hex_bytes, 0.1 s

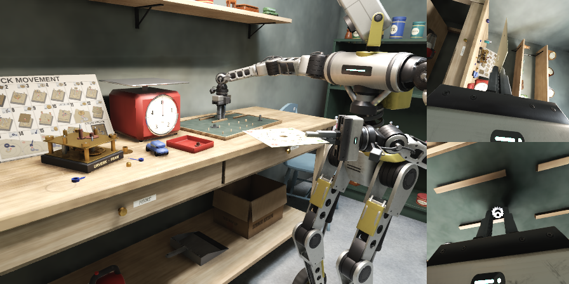R 54 339 1720, 0 100 0, 63 0 78, 23. L 258 200 787, -100 0 1, 0 -100 0, 1. Base. Camera 370, 1 27 96, 100 -3 0

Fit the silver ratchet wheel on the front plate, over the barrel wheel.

800800800800800800FF9800800800800800800FFF800800800
